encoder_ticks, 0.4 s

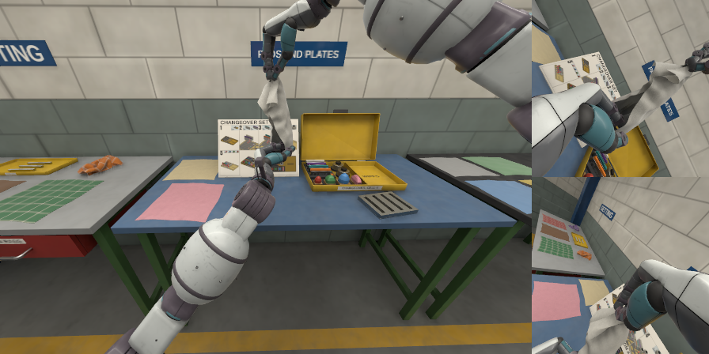R joints 141 31 -70 76 98 -68 0, 861 -19 1314, 18 20 -96, 62 74 27, 0, tips 20 52 151, 28 64 154, 5 62 154. L joints 69 12 -35 114 -16 -47 134, 837 -72 1094, 59 -79 17, -80 -60 -1, 1, tips 22 -45 154, 30 -68 155, 6 -66 155. Torso joints 324. Base. Camera 257 0 1301, 88 0 -48, 0 -100 0
3652,2398,1251,2911,3164,1271,2050,0,20,52,151,28,64,154,5,62,154,2836,2187,1655,3342,1870,1518,3569,1,22,-45,154,30,-68,155,6,-66,155,324,0,0,2048

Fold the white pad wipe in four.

3652,2399,1251,2911,3164,1271,2050,0,24,71,143,29,49,147,6,55,150,2836,2187,1655,3342,1870,1518,3569,0,22,-53,154,30,-61,154,6,-61,154,324,0,0,2048
